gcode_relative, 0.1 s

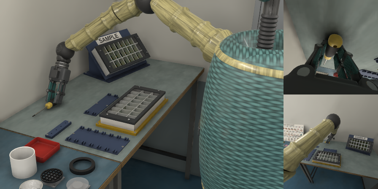R 881 -459 31, 10 50 -86, -98 20 1, 31. Base. Camera 185 1009 790, 17 -89 -42, -98 -20 2

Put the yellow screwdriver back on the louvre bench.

G91 G1 X-0.1 Y0.6 Z-0.9 A0.0 B0.0 C0.0 S0.3
